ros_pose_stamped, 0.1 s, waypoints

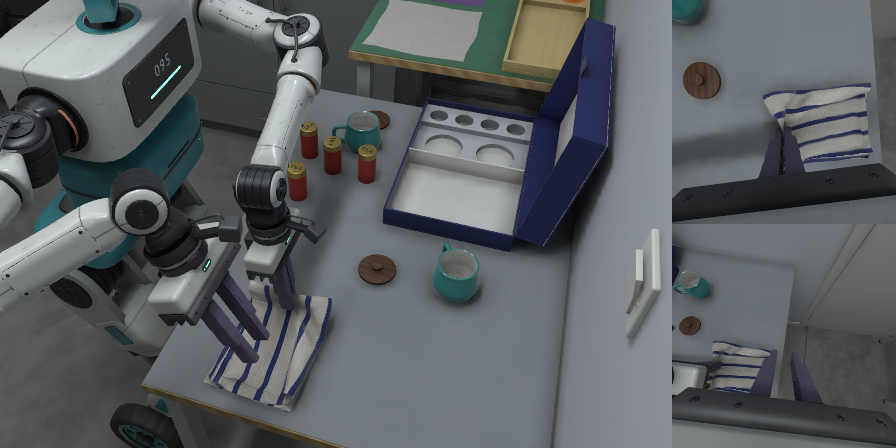R 452 -360 220, 42 1 -91, 0 -100 -1, 26. L 412 -160 46, 11 -2 -99, 1 -100 2, 3. Base. Camera 717 -773 945, -23 65 -72, 95 32 -1
right_pose: {position: {x: 0.4515, y: -0.3603, z: 0.2196}, orientation: {x: -0.976, y: -0.001, z: -0.216, w: 0.003}}
right_gripper: {position: 0.0257}
left_pose: {position: {x: 0.4119, y: -0.1599, z: 0.0464}, orientation: {x: 0.998, y: 0.005, z: 0.055, w: 0.011}}
left_gripper: {position: 0.0035}
base: {forward: 0.0000, left: 0.0000, turn_left: 0.000}

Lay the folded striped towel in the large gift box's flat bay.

right_pose: {position: {x: 0.4505, y: -0.3598, z: 0.2193}, orientation: {x: -0.977, y: -0.002, z: -0.213, w: 0.002}}
left_pose: {position: {x: 0.4111, y: -0.1564, z: 0.0564}, orientation: {x: 0.998, y: 0.004, z: 0.055, w: 0.012}}
left_gripper: {position: 0.0000}
base: {forward: -0.0006, left: 0.0000, turn_left: 0.000}
